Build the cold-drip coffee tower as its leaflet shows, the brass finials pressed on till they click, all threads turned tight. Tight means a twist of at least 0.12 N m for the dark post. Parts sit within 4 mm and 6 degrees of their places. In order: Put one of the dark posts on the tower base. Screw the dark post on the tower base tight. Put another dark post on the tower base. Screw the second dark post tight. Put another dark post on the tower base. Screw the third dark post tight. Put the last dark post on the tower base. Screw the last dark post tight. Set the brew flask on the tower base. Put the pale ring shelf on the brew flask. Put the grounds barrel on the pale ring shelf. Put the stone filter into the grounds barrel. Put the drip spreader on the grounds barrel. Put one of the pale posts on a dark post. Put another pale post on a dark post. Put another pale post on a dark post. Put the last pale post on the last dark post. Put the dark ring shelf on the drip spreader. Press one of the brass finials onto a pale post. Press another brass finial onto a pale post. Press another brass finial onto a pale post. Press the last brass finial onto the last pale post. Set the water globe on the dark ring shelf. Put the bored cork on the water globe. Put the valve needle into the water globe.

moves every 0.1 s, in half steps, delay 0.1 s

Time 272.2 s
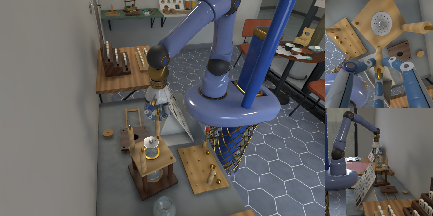C540 R497628389500600500427500568016t500485646i514508646m486508646e555532435

R500510500
R500510500
R500512500
R500512500
R500510500
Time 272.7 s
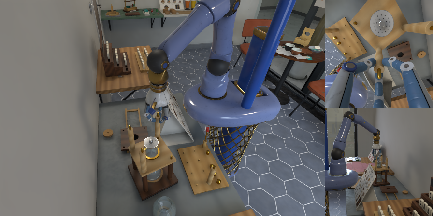C540 R497631389500600500427500568016t500485646i514508646m486508646e554533434

R500510500
R500510500
R500512500
R502512500
R502510500
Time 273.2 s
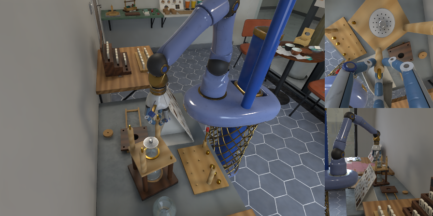C540 R497634389500600500427500568016t500485646i514508646m486508646e554533433

R500508500
R500500500i483491490m517489489
R500498500
hold
hold
hold
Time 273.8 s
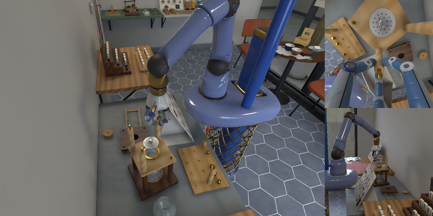C540 R497634389500600500427500568016t500485646i514508646m485508646e554533433

hold
Rt500508496i490495495m510494495
R500500500500498500500t500501500i499499500m501499500
R500498500t500499500i501500500m499500500
R500494500t500498500i501501500m499501500
R500478500500502500500t500498499i501501499m499501499
R500458500t500498499i502501499m498501499
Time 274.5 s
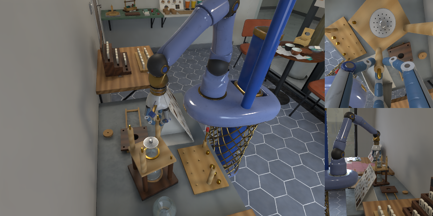C540 R497632389500600500426500568021t500482646i516509646m483509646e554533434

R500446500t500495500i504502500m496502500
R504444498t500496501m497502501
R525466488t500495501i504502501m496502501
R550494476i503502501
R575528462
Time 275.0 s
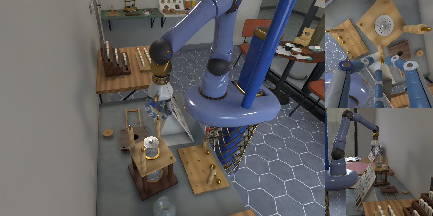C540 R503623386500600500427500568032t500476646i520512646m479512647e558530438

R591552455t500499500
R597562452
R597564452
R597564452
R597564454
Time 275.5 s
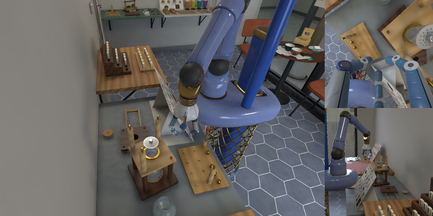C540 R528638373500600501427499568034t500475646i521512647m478512647e564532431

R597564454
R595564455
R593564455
R587562457
R560558471
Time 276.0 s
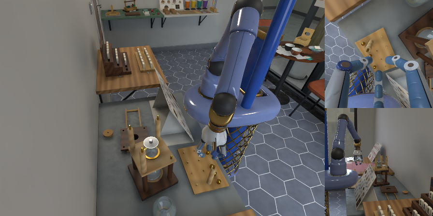C540 R552656361500600501427499568034t500475646i521512647m478512647e571539418

R529550488
R510528495
hold
hold
hold
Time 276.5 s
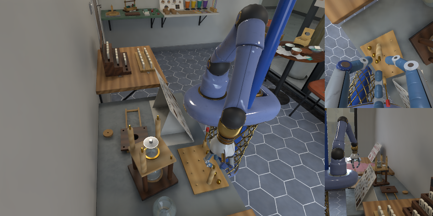C540 R557662359500600501427500568034t500475646i521512647m478512647e573542414

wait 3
R498498502
hold
hold
R500500500
hold
R500510500
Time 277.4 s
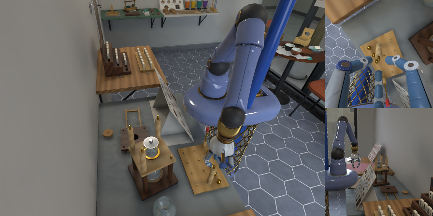C540 R556662360500600501427500568034t500475646i521512647m478512647e573542414

R500526500
R500540498498500500500
R502548498
R502546500
R500540500
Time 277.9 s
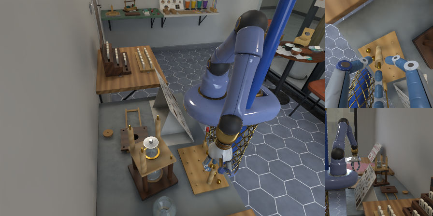C540 R556672359500600500427500568034t500475646i521512647m478512647e572547409

R498528502t500505500i496497500m505498500
hold
R500502500t500505500i495497500
Rt500505500i495497500m505497500
Rt500505500i495498500m504497500
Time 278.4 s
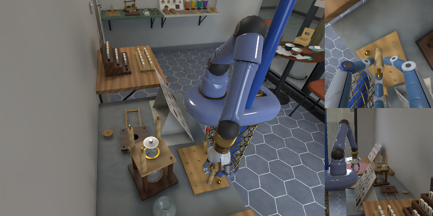C540 R556676359500600500427500568023t500481646i517509647m483510647e571549407

Rt500505500i495497500m504497500
Rt500502499i496498498m504498498
Rt500507496i489494494m511494494
Rt500513493i483490489m518490489
Rt500515492i481489488m519489488
R500486500
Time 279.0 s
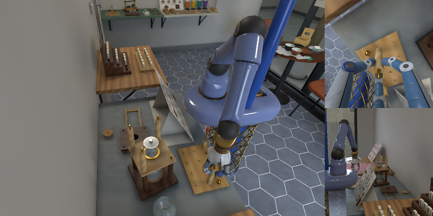C540 R556676359500600500427500568017t500484646i514508646m486508646e571549407

R500466500i482490489
R492442501500498500500
R478424500500494500500
R456416497502484500500
R432414497502476500500
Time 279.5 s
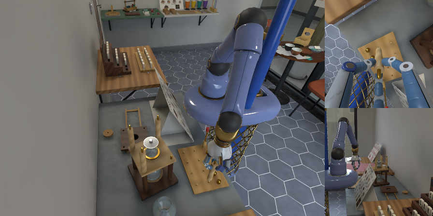C540 R553663359500600499424501565016t500484646i514507646m486508646e570542415

R418412498502472500500
R414408503502470500500
R416406506500472500500
R414410509500472500500
R413418511502472500500
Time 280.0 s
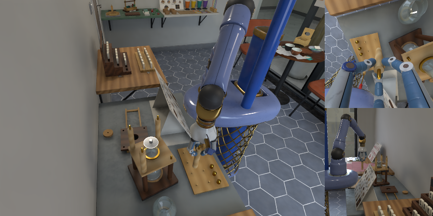C540 R532638360500600499410501544016t500484646i514507646m486508646e561536425

R407426511502472500500
R419452512502474500500
R442490508500482500500e483508491
R470510504500490502500e493508488
R488508501
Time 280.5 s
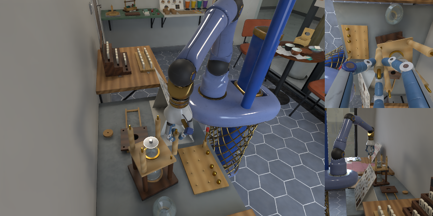C540 R512627362501600500403501523016t500484646i514507646m486508646e555537425

hold
hold
hold
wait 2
R502504500
R502508498
